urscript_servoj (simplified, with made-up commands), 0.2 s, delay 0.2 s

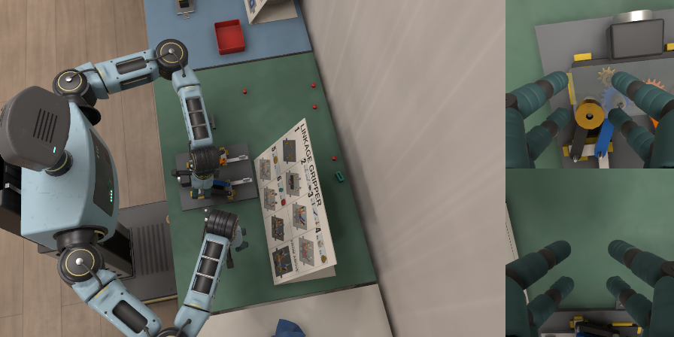R joints 75 56 -81 121 -100 92 65, 404 -191 110, 0 -2 -100, -100 1 0, 30, tips 18 -23 131, 19 23 131, -19 23 131, -19 -23 131. L joints 84 22 -100 107 -88 82 167, 342 20 67, -19 3 -98, 13 99 0, 35, tips 19 26 131, 19 -25 131, -19 -26 131, -19 25 131. Torso joints 704. Base. Camera 444 -463 1371, 5 36 -93, 98 -18 -2
right: servoj([1.3079, 0.9740, -1.4182, 2.1069, -1.7456, 1.6072, 1.1347])
right: rq_move(187)
right: set_thumb([0.018, -0.023, 0.131])
right: set_index([0.019, 0.023, 0.131])
right: set_middle([-0.019, 0.023, 0.131])
right: set_ring([-0.019, -0.023, 0.131])
left: servoj([1.4724, 0.3753, -1.7477, 1.8595, -1.5322, 1.4373, 2.9214])
left: rq_move(175)
left: set_thumb([0.019, 0.026, 0.131])
left: set_index([0.019, -0.025, 0.131])
left: set_middle([-0.019, -0.026, 0.131])
left: set_ring([-0.019, 0.025, 0.131])
set_torso([0.704])
set_base([0.000, 0.000, 0.0000])

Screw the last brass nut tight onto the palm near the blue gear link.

right: servoj([1.3045, 0.9741, -1.4162, 2.1076, -1.7479, 1.6073, 1.1348])
right: set_index([0.019, 0.023, 0.132])
right: set_middle([-0.019, 0.023, 0.132])
left: servoj([1.7950, 0.2807, -2.0678, 1.8725, -1.2633, 1.1099, 3.0345])
left: rq_move(176)
left: set_middle([-0.019, -0.025, 0.130])
set_base([0.000, 0.000, 0.0002])
